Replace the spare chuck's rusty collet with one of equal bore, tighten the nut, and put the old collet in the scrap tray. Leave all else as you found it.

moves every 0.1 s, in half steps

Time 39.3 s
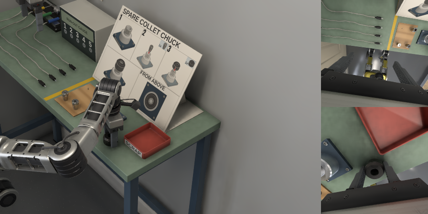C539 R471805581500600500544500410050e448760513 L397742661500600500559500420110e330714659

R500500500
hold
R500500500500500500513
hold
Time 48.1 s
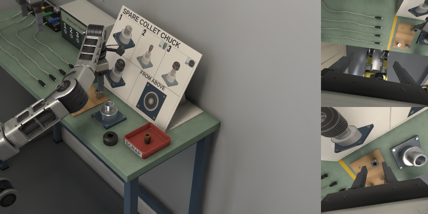C539 R455792637500600500544500410043e443748567 L397742661500600500559500420110e330715659

R503542499
R501536498
R500522500
hold
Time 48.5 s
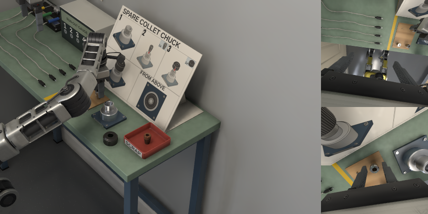C539 R456799637500600500544500410043e445751566 L397742661500600500559500420110e330715659

hold
hold
R500500500500500500460
R500500500500500500460
R500500500500500500466
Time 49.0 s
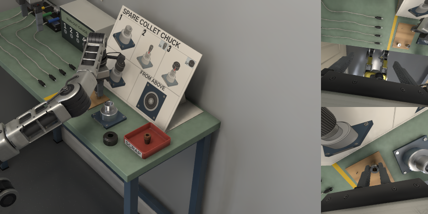C539 R456798637500600500544500410023e445751566 L397742661500600500559500420110e330715659

hold
R500488500
R500468500
R501442498
R503420493
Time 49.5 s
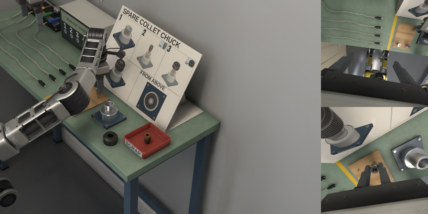C539 R456792637500600500544500410023e443749567 L397742661500600500559500420110e330715659

R509418478
R518434458
R529458436e507480447
R537480418e517488425
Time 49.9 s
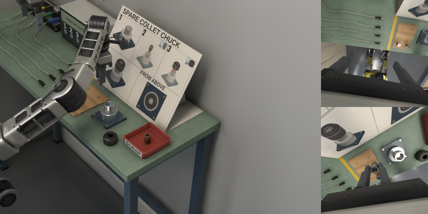C539 R459779631500600500544500410023e442743561 L397742661500600500559500420110e330714659

R536496413
R533504423
R525514445
R515524469
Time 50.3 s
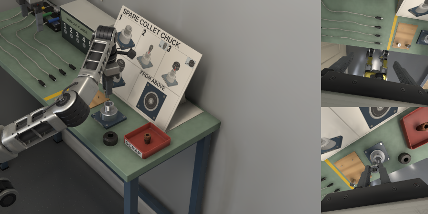C539 R466778613500600500544500410023e446744546 L397742661500600500559500420110e330714659

R505524487
R502512496
hold
R500500500
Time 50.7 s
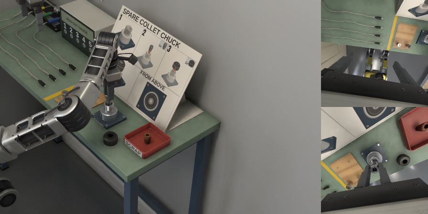C539 R467782611500600500544500410023e447746544 L397742661500600500559500420110e330714659

hold
R500504500
R500512500
R500520500
R500522500
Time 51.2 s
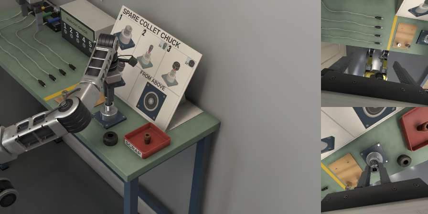C539 R467784611500600500544500410023e448747544 L397742661500600500559500420110e330714659

R500522500
R500520500
R500514500
R500506500
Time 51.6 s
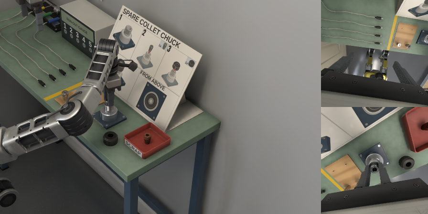C539 R467788611500600500544500410023e449749543 L397742661500600500559500420110e330714659

hold
hold
R500502500500500500540
hold
hold
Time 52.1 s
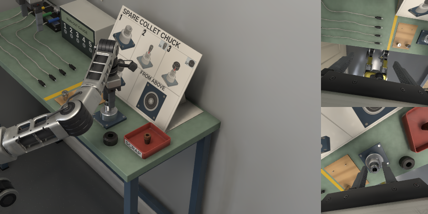C539 R467788611500600500544500410057e449749543 L397742661500600500559500420110e330714659

hold
hold
hold
R500490500
R500470500
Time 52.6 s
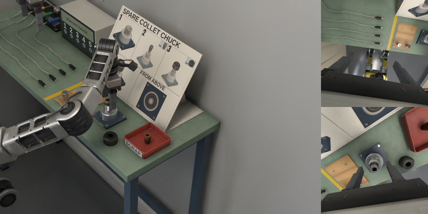C539 R467788611500600500544500410063e449749543 L397742661500600500559500420110e330714659

R499460491
R502464475e492484484
R508476449e496490459
R511490422e498504432
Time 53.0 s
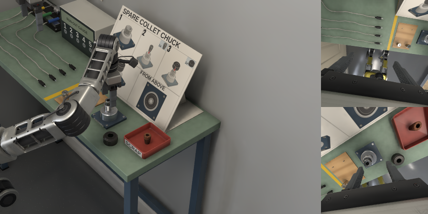C539 R468780603500600500544500410063e447746539 L397742661500600500559500420110e330714659

R513502408e500516418
R513510403e497524414
R512526416499500502500e497528425
R509546438
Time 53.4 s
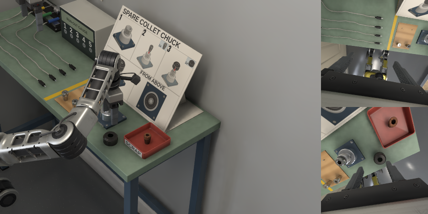C539 R471784584500600501544501410063e447751521 L397742661500600500559500420110e330714659

R505554463
R501550483
R500534494
hold
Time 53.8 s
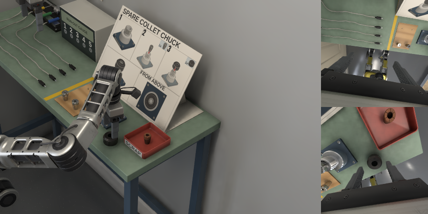C539 R471793581500600500544500410063e447756515 L397742661500600500559500420110e330714659

R500502500
hold
hold
R500512500
R500526500
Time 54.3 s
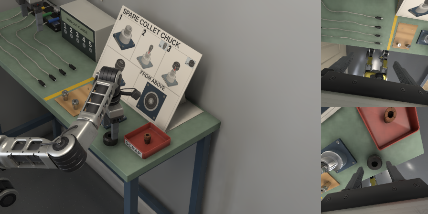C539 R471795581500600500544500410063e447757515 L397742661500600500559500420110e330714659

R500540500
R500546500
R500540500
R500528500
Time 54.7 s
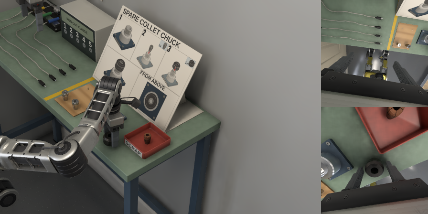C539 R471804581500600500544500410063e448760514 L397742661500600500559500420110e330714659

R500514500
hold
hold
hold
R500498500500500500460
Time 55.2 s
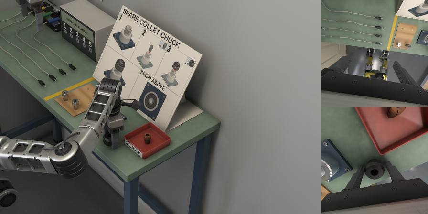C539 R471805581500600500544500410063e448761513 L397742661500600500559500420110e330714659

R500498500500500500460
R500500500500500500460
R500500500500500500490
R500490500500500500490
R500472500500500500490
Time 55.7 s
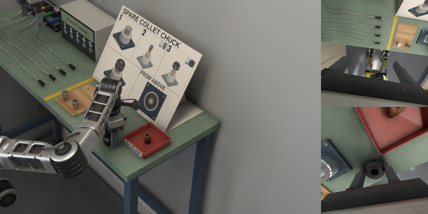C539 R471805581500600500544500410049e448761513 L397742661500600500559500420110e330714659

R499446502e494474508
R499422502e492464514
R498412510
R496418524
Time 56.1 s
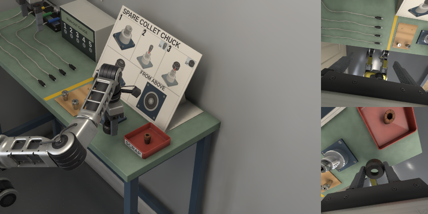C539 R471790582500600500544500410050e447754516 L397742661500600500559500420110e330714659

R495434543
R491452563
R490472580
R488488590e499474580
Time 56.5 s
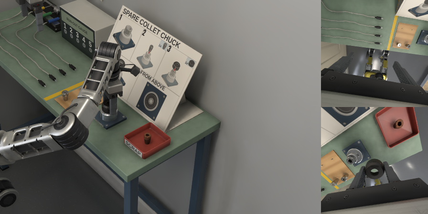C539 R469779594500600500544500410050e447747530 L397742661500600500559500420110e330714659

R488500584e497482575
R490508570e497492559
R494514550
R497522527
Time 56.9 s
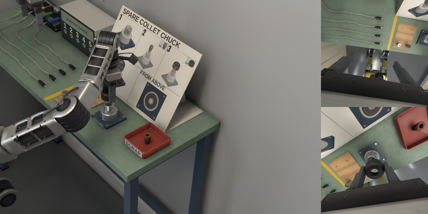C539 R467780610500600500544500410050e447745544 L397742661500600500559500420110e330714659

R499522513
hold
hold
hold
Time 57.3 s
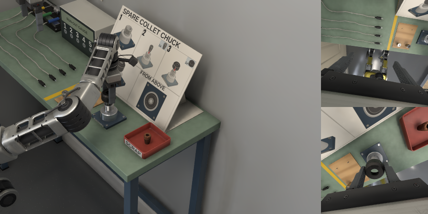C539 R467783611500600500544500410050e447746544 L397742661500600500559500420110e330714659

hold
hold
R499498497
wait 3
R500510500
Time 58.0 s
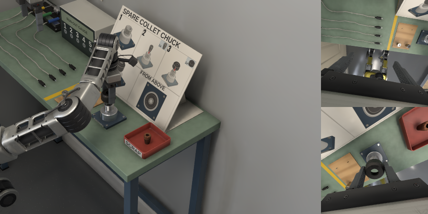C539 R467783611500600500544500410050e448746544 L397742661500600500559500420110e330714659

R500522500
R500524500
R500518500
R500514500
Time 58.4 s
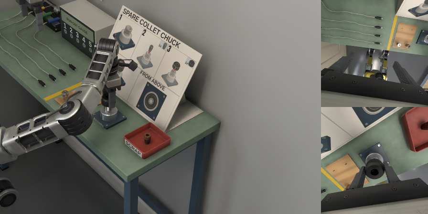C539 R467788611500600500544500410050e449748543 L397742661500600500559500420110e330714659

R500512500
hold
hold
hold
R498504499500508500500
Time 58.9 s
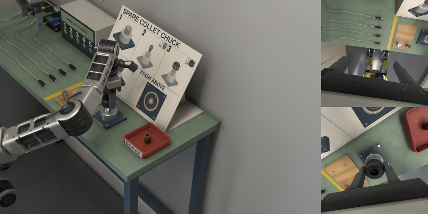C539 R467789611500600500544500410050e449749543 L397742661500600500559500420110e330714659

R498504499500546500500
R498504499500588500500e494486498
R497504501500608500500
R497504501500614500500
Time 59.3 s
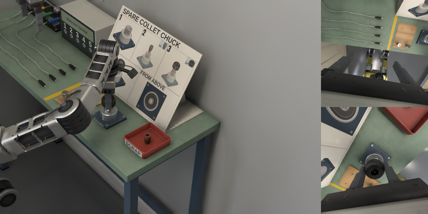C539 R467789611500600500492500400050e448746542 L397742661500600500559500420110e330714659

R497504501500614500500e489484500
R497504501500614500500
R499504502500614500500
R499504502500614500500e490482502
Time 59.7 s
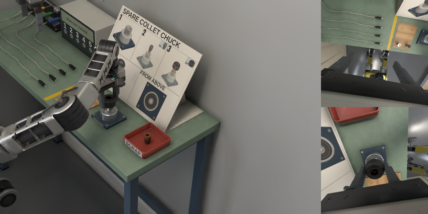C539 R467789611500600500420500439050e446743542 L397742661500600500559500420110e330715659

R499504502500614500500
R499504502500614500500
R499504502500614500500e486480503
R499504502500614500500
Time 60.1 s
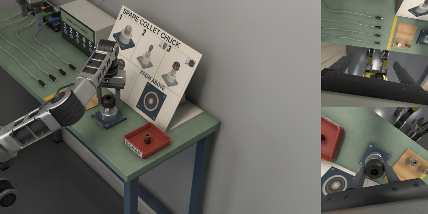C539 R467789611500600500400500508050e443739543 L397742661500600500559500420110e330714659

R501504503500614500500
R501504503500612500500e497496503
R501504503500614500500
R501504503500614500500e500502500
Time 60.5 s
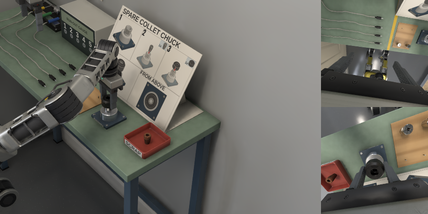C539 R467789611500600500448500585050e442737544 L397742661500600500559500420110e330714659

R501504503500614500500
R502504501500614500500e503502499
R502504501500614500500
R502504501500614500500e503504499
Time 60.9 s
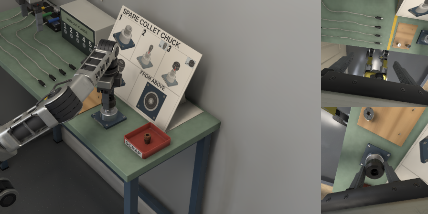C539 R467789611500600500529500596050e442737544 L397742661500600500559500420110e330714659

R502504501500614500500
R502504501500614500500e503504499
R500504500500614500500
R500504500500606500500
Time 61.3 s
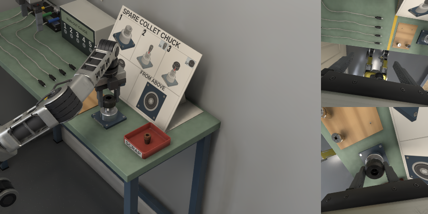C539 R467789611500600500591500542050e441737544 L397742661500600500559500420110e330714659

R500504500500566500500
R500504500500524500500
hold
hold
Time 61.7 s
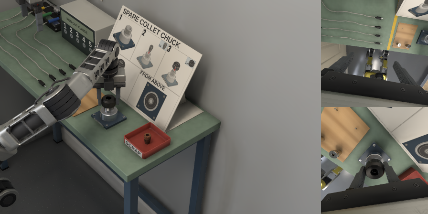C539 R467789611500600500599500514050e441735544 L397742661500600500559500420110e330714659

R500504500500500500510
hold
hold
hold
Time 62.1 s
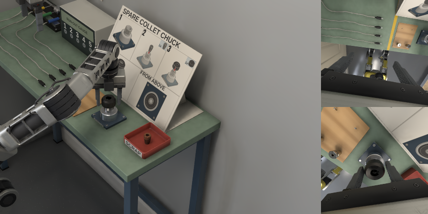C539 R467790611500600500599500514060e441736544 L397742661500600500559500420110e330714659

R500500500500492500500
R500498500500452500500
R500498500500410500500
R500498500500392500500
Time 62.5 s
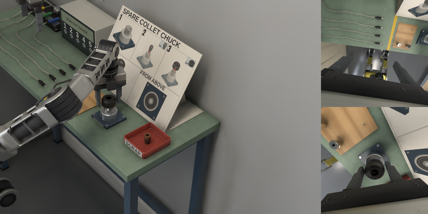C539 R467789611500600500589500546060e442737544 L397742661500600500559500420110e330714659

R501498498500388500500
R500498500500388500500
R500500500500388500500e508514497
R500500500500388500500
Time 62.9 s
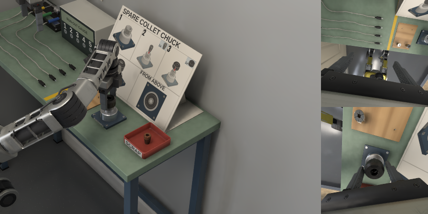C539 R467789611500600500526500597060e445741543 L397742661500600500559500420110e330714659

R500500500500388500500
R500500500500388500500
R500500500500386500500
R500500500500386500500e507512499
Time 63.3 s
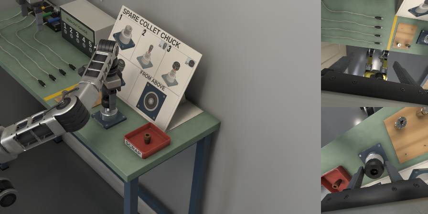C539 R467789611500600500445500584060e447745543 L397742661500600500559500420110e330714659

R500500500500388500500
R500500500502388501500
R500502500500388500500
R500502500500388500500
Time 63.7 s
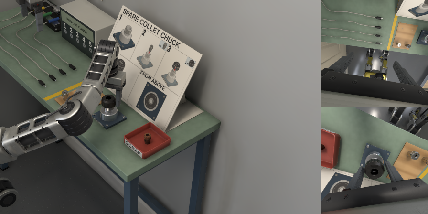C539 R467789611500600500403500526060e449749543 L397742661500600500559500420110e330714659

R500500500500388500500e504508502
R502500501500388500500
R500498500500386500500
R500500500500386500500
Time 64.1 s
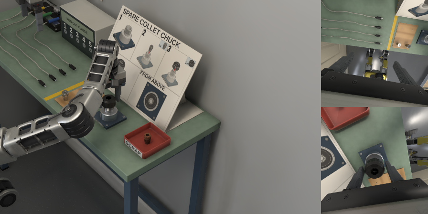C539 R467789611500600500423500437060e450751543 L397742661500600500559500420110e330714659

R500500500500388500500
R500502500500388500500e504508502
R500500500500388500500
R500500500500388500500
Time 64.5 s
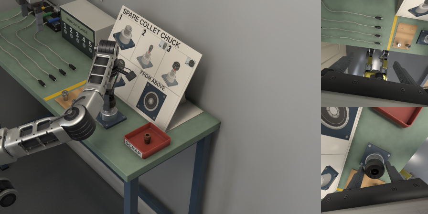C539 R467789611500600500495500400060e451754543 L397742661500600500559500420110e330714659

R500500500500388500500
R500500500500386500500
R500500500498394499500e501504503
R500500500500434500500
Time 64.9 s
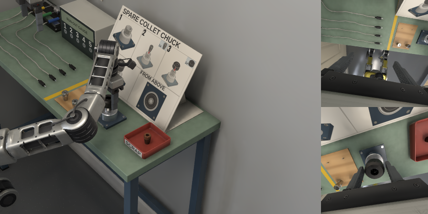C539 R467789611500600500570500428060e452756544 L397742661500600500559500420110e330714659

R500500500500476500500
R500500500
hold
R500500500500500500460
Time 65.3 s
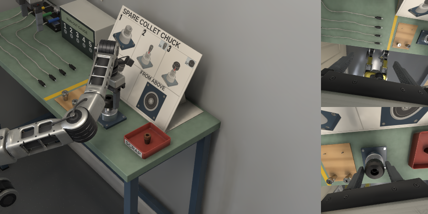C539 R467789611500600500577500436060e452756544 L397742661500600500559500420110e330714659

R500500500500500500460
R500500500500500500460
R500500500500500500490
R500500500500508500490
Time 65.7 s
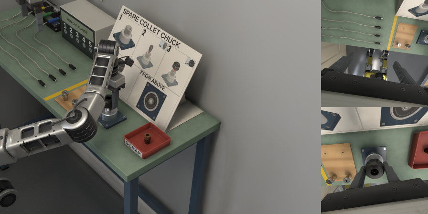C539 R467789611500600500577500436049e452756544 L397742661500600500559500420110e330714659

R500500500500548500490
R500500500500588500500
R500500500500608500500
R500500500500612500500
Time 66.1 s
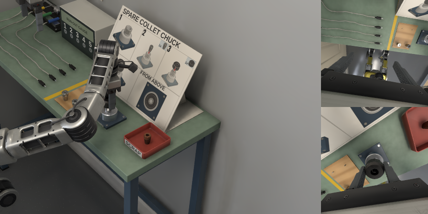C539 R467789611500600500533500406049e452755544 L397742661500600500559500420110e330714659

R500500500500614500500e494484498
R499500502500614500500
R499500502500612500500
R499500502500612500500
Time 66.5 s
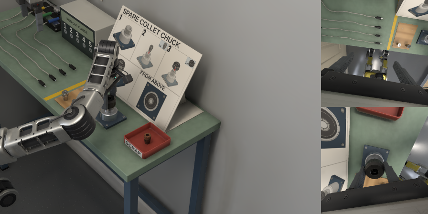C539 R467789611500600500452500412049e451752543 L397742661500600500559500420110e330714659

R499500502500612500500
R499500502500612500500e492482499
R499500502500612500500
R499500502500614500500
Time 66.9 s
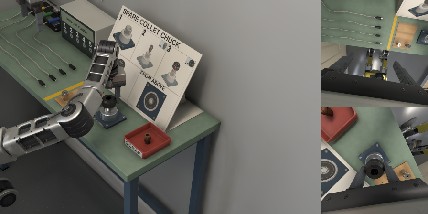C539 R467789611500600500403500477049e449750543 L397742661500600500559500420110e330714659

R499500502500614500500
R499500502500612500500
R499500502500612500500e491482501
R499500502500612500500
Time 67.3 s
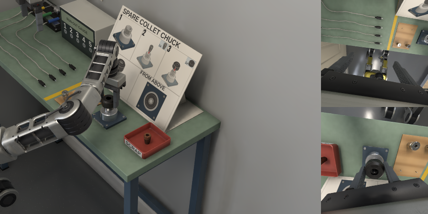C539 R467789611500600500418500557049e448747542 L397742661500600500559500420110e330714659

R499500502500614500500
R499500502500614500500
R500500500500612500500e488480502
R500500500500612500500
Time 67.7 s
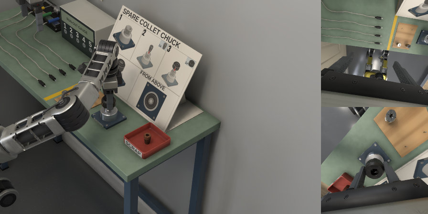C539 R467789611500600500488500599049e446743543 L397742661500600500559500420110e330714659

R500500500500612500500
R500500500500612500500
R500500500500614500500
R500500500500614500500e483478504
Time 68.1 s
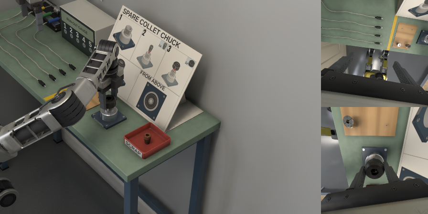C539 R467789611500600500557500582049e444740543 L397742661500600500559500420110e330714659

R500500500500612500500
R500500500500604500500
R500500500500566500500
R500500500500526500500
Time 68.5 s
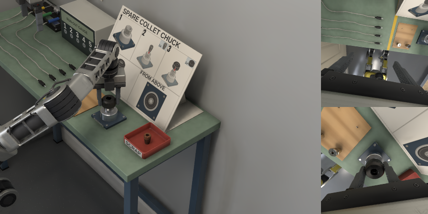C539 R467789611500600500598500519049e441736544 L397742661500600500559500420110e330714659

hold
hold
R500500500500500500511
hold
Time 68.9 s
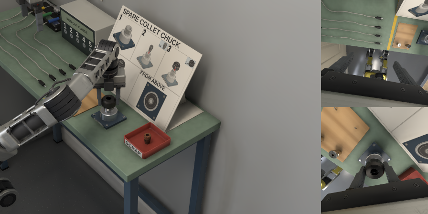C539 R467789611500600500599500514055e441736544 L397742661500600500559500420110e330714659

hold
hold
R500500500500492500500
R500500500500452500500
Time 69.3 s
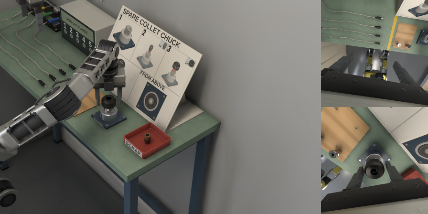C539 R467789611500600500599500514060e441736544 L397742661500600500559500420110e330714659

R500500500500410500500
R500500500500392500500
R500500500500388500500e510514496
R500502500500388500500
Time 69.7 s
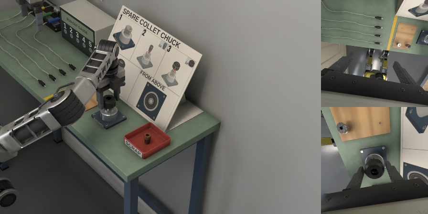C539 R467789611500600500563500578060e444740543 L397742661500600500559500420110e330714659

R500500500500388500500
R500500500500388500500
R500500500500388500500
R500500500500386500500
